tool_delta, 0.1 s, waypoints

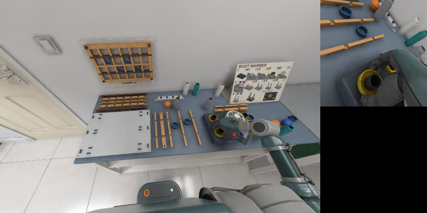R 355 596 280, 0 100 0, -58 0 82, 51, tips 15 12 124, 24 77 126, 6 78 125, -11 42 56, -22 42 51. Base. Camera 668, 0 78 62, 100 0 0

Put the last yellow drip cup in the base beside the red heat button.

R500500503500500500485t500512499i499494499m500494499r500500500l501499501 B500500499
